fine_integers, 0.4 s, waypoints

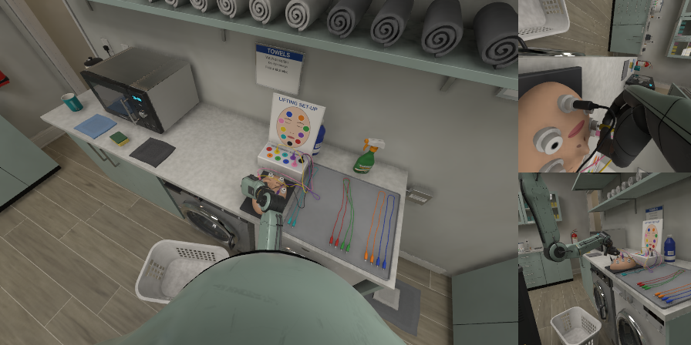R 652 72 109, 80 -21 -56, 15 98 -16, 0, tips 21 44 129, 25 67 132, 8 54 76, -13 52 68. Base. Camera 105 9 911, 60 7 -80, 11 -99 0
65158,7198,10949,770,21736,-2572,0,2075,4410,12869,2462,6739,13179,823,5395,7593,-1349,5154,6754,0,0,0

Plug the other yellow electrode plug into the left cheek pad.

64863,7108,10585,746,21791,-2584,0,2575,6460,11670,2962,4438,11379,822,5388,7590,-1350,5145,6752,10,0,1
